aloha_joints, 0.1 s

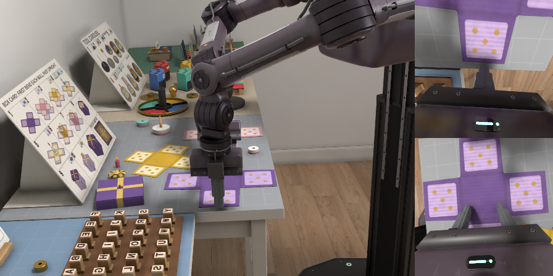R joints 60 48 -88 107 -45 -18 71, 449 -65 17, 21 43 -88, 90 -44 0, 55. L joints 90 17 -117 76 -64 5 33, 528 96 21, 1 1 -100, -89 46 0, 0. Torso joints 741. Base. Camera 916 1004 568, -35 -86 -37, -91 40 -6
[1.563, 0.299, -2.038, 1.329, -1.117, 0.083, 0.574, 0.00, 1.048, 0.838, -1.540, 1.870, -0.793, -0.315, 1.232, 0.50, 0.741, 0.000, 0.000, 0.000]

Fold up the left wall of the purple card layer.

[1.544, 0.283, -2.043, 1.304, -1.114, 0.071, 0.588, 0.00, 1.045, 0.836, -1.543, 1.864, -0.792, -0.314, 1.228, 0.50, 0.741, 0.000, 0.000, 0.000]
